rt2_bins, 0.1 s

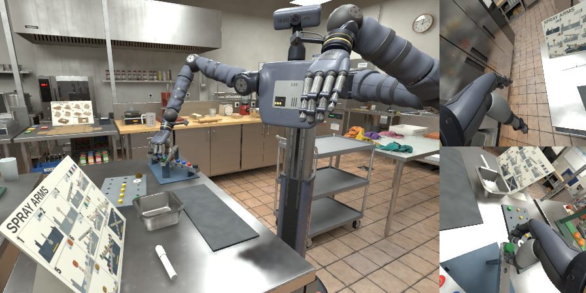R 364 -517 1031, 0 0 -100, 97 25 0, 30, tips 15 25 124, 24 69 125, 6 69 125, -10 40 66, -21 39 60. L 563 237 1328, 0 0 -100, -100 0 0, 96, tips 15 12 123, 21 -106 124, 4 -106 125, -13 -107 122, -28 -104 102. Base. Camera 1100 383 1392, -77 -58 -26, -60 80 1

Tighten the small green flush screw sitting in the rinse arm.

0 128 128 128 129 128 149 176 128 128 128 128 128 128 128 128 128 128 128 128 128 128 128 128 128 128 128 128 128 0 128 128 128 128 128 128 128 128 128 128 128 128 128 128 128 128 128 128
